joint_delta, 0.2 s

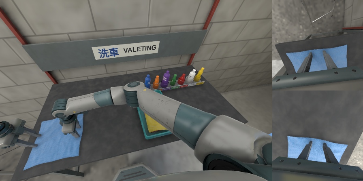R joints 66 -18 -95 73 -112 78 1, 451 295 19, -1 13 -99, -100 -3 0, 48. L joints 91 80 -124 104 -90 54 -67, 446 529 19, 1 -14 -99, 100 2 1, 48. Torso joints 762. Base. Head -12 48. Camera 132 -12 685, 65 -14 -74, -21 -98 0

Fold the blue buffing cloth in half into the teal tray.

R500503500504500500501500 L500499500502498500504500 B500500500
